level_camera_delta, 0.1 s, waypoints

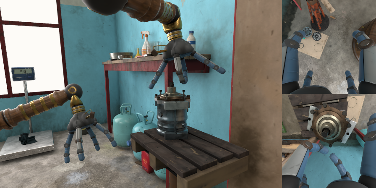R 177 77 740, 19 98 -10, 37 2 93, 12, tips 0 -16 163, 146 0 158, 1 16 163, -146 0 158. L -237 369 758, 29 91 -28, -3 -28 -96, 195, tips 0 110 179, 110 0 179, 0 -110 179, -110 0 179. Camera 820, 0 15 99, 100 3 0

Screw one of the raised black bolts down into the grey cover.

R500465500495461506501t500499501i499500500m500500500r500500500 L500500499500500500500
